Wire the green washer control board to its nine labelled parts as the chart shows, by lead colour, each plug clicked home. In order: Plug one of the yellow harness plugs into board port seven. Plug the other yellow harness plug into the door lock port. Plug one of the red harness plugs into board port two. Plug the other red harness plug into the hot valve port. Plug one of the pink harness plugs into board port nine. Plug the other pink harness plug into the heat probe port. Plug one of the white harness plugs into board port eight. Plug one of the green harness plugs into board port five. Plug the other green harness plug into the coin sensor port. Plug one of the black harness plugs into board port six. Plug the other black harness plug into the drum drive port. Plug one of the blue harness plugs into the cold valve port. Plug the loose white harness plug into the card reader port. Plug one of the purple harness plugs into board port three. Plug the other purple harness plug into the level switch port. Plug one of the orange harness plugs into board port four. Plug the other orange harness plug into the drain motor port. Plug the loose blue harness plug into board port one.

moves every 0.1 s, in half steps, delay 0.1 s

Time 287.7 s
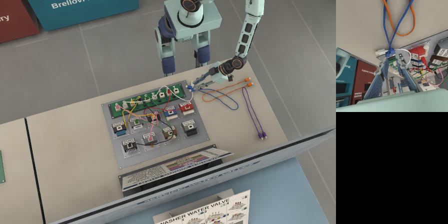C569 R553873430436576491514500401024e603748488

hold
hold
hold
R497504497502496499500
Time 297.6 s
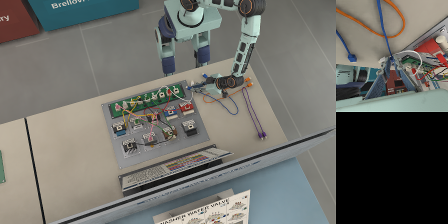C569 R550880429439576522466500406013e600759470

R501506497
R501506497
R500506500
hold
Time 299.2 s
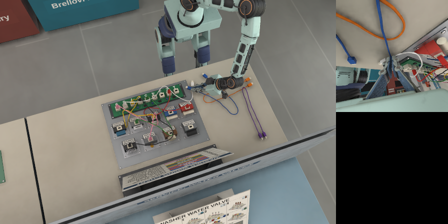C569 R550882429440576523465500406002e600760469

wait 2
R502496499
R507494497
R521494494
R530498490
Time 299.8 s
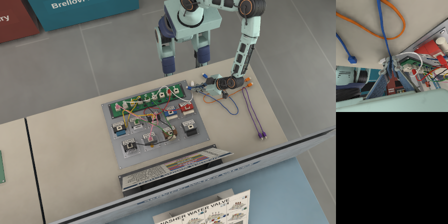C569 R551881429440576523465500406002e600760469

R532500489
R526502490
R519504493
R511504496499500498518
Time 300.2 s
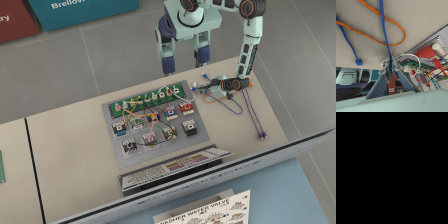C569 R557881427439576523465500406002e602762470

hold
hold
hold
hold
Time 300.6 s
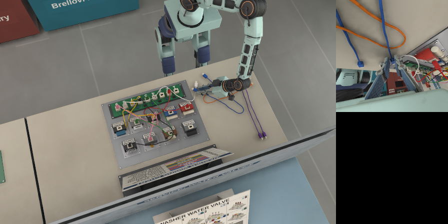C569 R559881426440577522465500406023e602762470

hold
R500498500
R500482500
R498468501
R489472504500498500500
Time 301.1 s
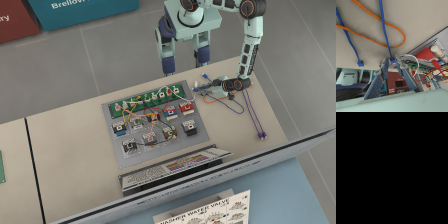C569 R559880426440577523465500406024e602761470

R480484508
R474492510500498500500
R476492510500498500500
R485494506
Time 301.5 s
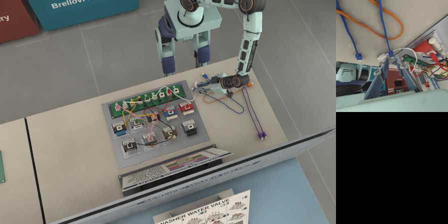C569 R555875427440577522466500406024e600757472

hold
hold
hold
R502502499500500500497
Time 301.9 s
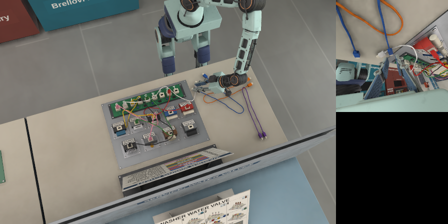C569 R553875428440577521467500406024e599756473

R504506499
R506510498
R506510498501502502500
R506508498
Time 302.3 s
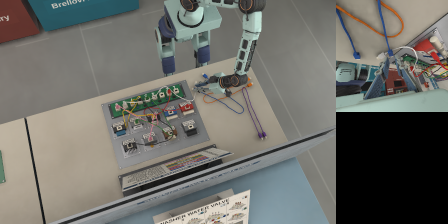C569 R554876428440577522466500406021e600757472

R506510498
R504510499
R502512499
R500512500
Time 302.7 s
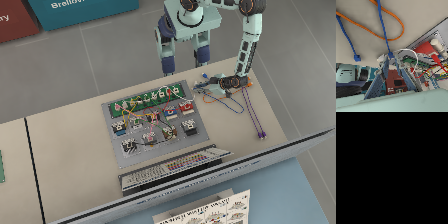C569 R555878427439576522466500406021e601759471

R500510500
R500510500
R500510500
R500508500
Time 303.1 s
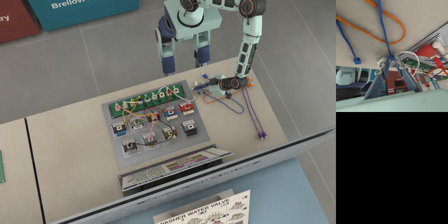C569 R555881427439576522466500406021e601761470

R500506500
R500506500
R500506500
R500504500
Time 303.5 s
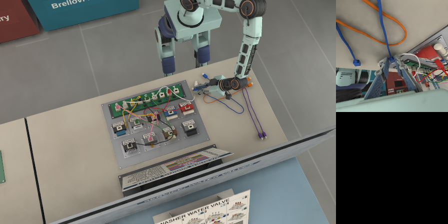C569 R555882428439576522466500406021e602762470

R500504500
R500506500
R500500500
hold
hold
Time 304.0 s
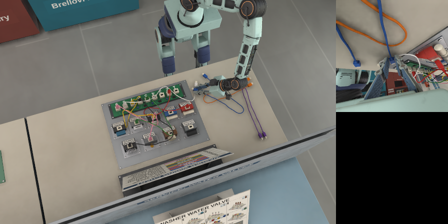C569 R555882427439576522466500406021e602762470

hold
hold
hold
R494500502
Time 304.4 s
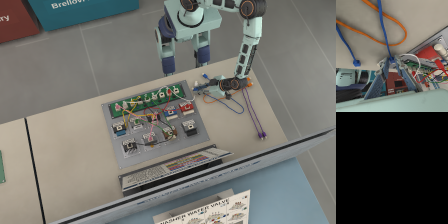C569 R555882427439576522466500406021e602762470

R491500504
R489498504
R489498504
hold
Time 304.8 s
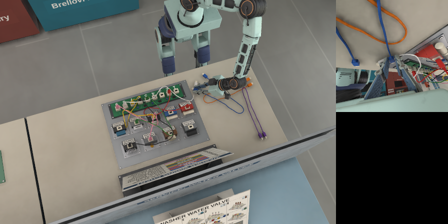C569 R553882428439576522466500406021e601761470

hold
hold
R498502501
R498500501500500500479
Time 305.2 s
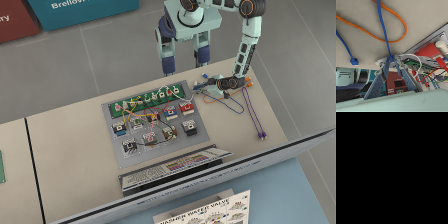C569 R552882428439576522466500406021e601761470

R498500501
hold
hold
hold
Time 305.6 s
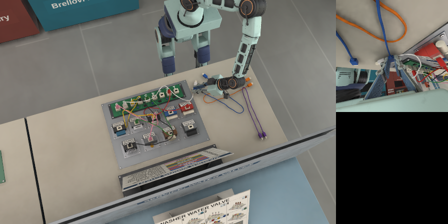C569 R552882428439576522466500406015e601761470

hold
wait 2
R500478500
R497452497499502498500
R491424493497504493500
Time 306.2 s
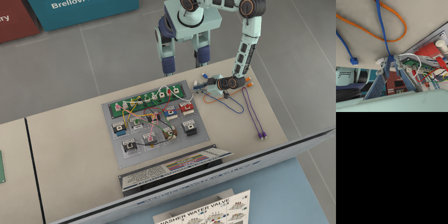C569 R552880428439576522466500406015e601760470

R484404487494508485500
R470392473486520469500
R455392462478530455500
R440406453468536442500
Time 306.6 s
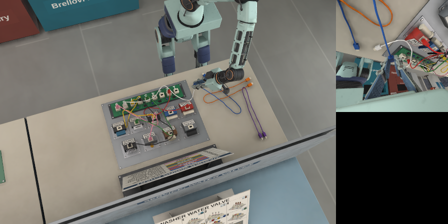C569 R549861425451585521459499409015e588743476

R433426449460540436500
R432452448451542438500
R434472447447542443500
R439490449446540451500
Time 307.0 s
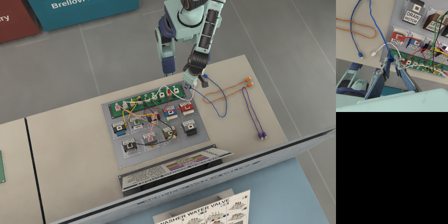C569 R535845415499600501434500425015e558726484

R443504454446538457500
R450516462450534466500
R459522467455530473500
R467530472459526478500
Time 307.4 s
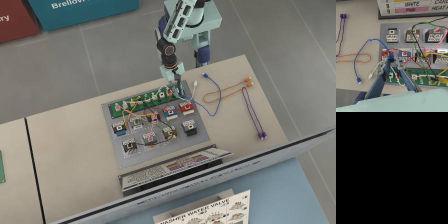C569 R523844405526588461416500446015e541724487

R471536475462524481500
R474542478465522484500
R480548482470518488500
R483554485476514493500
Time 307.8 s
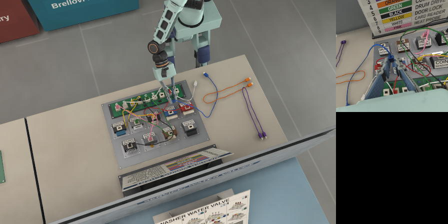C569 R516851399528569433408501462015e530729479

R487554488485510495500
R495542493493506499500
R499528498
R503516501500500500500
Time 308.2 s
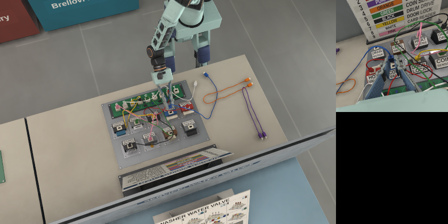C569 R513861397525559423405500469015e524739467

hold
hold
hold
hold
